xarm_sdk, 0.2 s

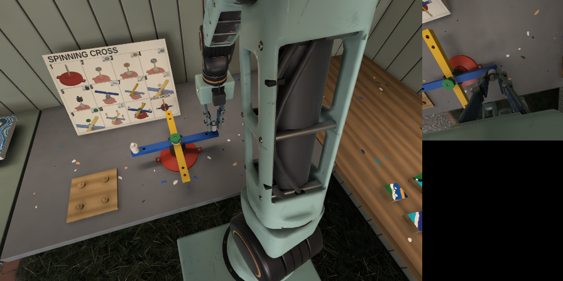R 415 -17 137, -1 0 -100, 0 -100 0, 22. Base. Camera -10 115 647, 57 -16 -81, -28 -96 0
arm.set_servo_cartesian([415.4, -17.1, 136.9, -179.8, 0.3, 0.3])
arm.set_gripper_position(138)
base.move(0.0, 0.0, 0.0)

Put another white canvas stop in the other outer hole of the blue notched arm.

arm.set_servo_cartesian([415.4, -16.1, 129.9, -179.9, 0.3, 0.3])
arm.set_gripper_position(78)
